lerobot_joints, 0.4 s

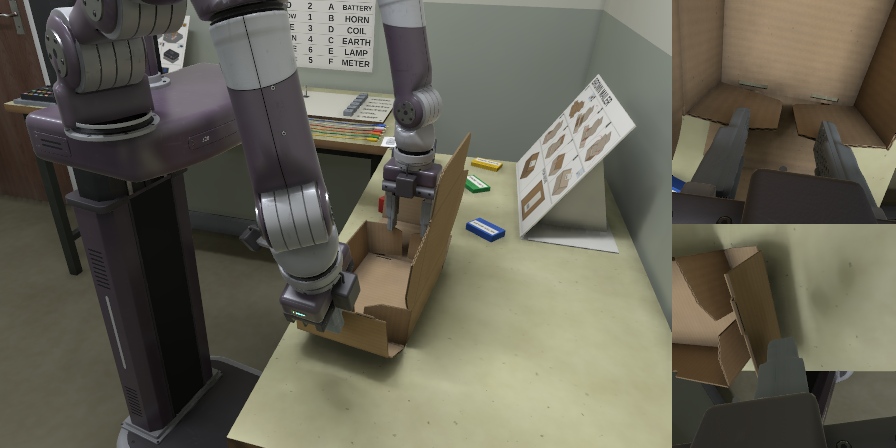R joints 19 60 -7 109 41 35 -58, 433 -231 113, -2 41 -91, 2 -91 -41, 0. L joints -13 41 28 94 -2 16 -74, 428 108 85, 1 1 -100, -100 -2 -1, 53. Torso joints 794. Base. Camera 659 -697 549, -37 79 -49, 90 43 1
{"right_j1.pos": 19.1, "right_j2.pos": 60.0, "right_j3.pos": -6.7, "right_j4.pos": 108.8, "right_j5.pos": 41.5, "right_j6.pos": 34.8, "right_j7.pos": -58.3, "right_grip.pos": 0, "left_j1.pos": -12.5, "left_j2.pos": 41.4, "left_j3.pos": 28.4, "left_j4.pos": 93.9, "left_j5.pos": -2.5, "left_j6.pos": 15.7, "left_j7.pos": -73.7, "left_grip.pos": 56, "t1.pos": 793.7, "forward.pos": 0.0, "left.pos": 0.0, "turn_left.pos": 0.0}

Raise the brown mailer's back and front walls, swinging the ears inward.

{"right_j1.pos": 20.6, "right_j2.pos": 71.1, "right_j3.pos": -3.7, "right_j4.pos": 100.0, "right_j5.pos": 50.8, "right_j6.pos": 36.2, "right_j7.pos": -68.9, "right_grip.pos": 0, "left_j1.pos": -12.3, "left_j2.pos": 43.4, "left_j3.pos": 28.5, "left_j4.pos": 92.5, "left_j5.pos": -0.8, "left_j6.pos": 15.6, "left_j7.pos": -75.6, "left_grip.pos": 57, "t1.pos": 792.8, "forward.pos": -0.1, "left.pos": 0.0, "turn_left.pos": 0.0}
